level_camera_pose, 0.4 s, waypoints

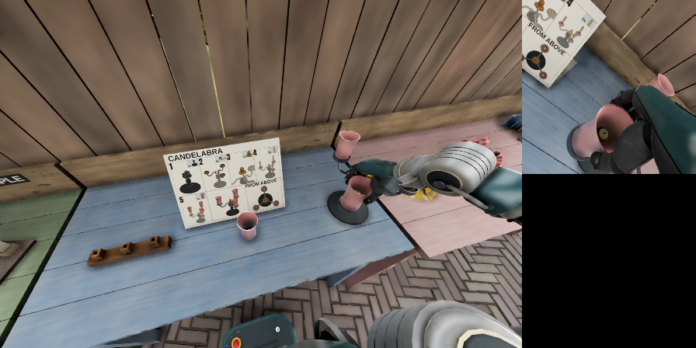R 281 403 306, 1 100 4, -32 -3 95, 58, tips 15 11 124, 21 84 125, 4 85 126, -13 77 121, -28 79 109. Base. Camera 662, 0 74 68, 100 0 0
R570601327501600504468497595058t500500500i500500500m500500500r500500500l500500500 B500500500

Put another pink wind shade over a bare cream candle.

R570600327500600502468498595079t500486500i500512500m500511500r500517500l501513499 B500499500
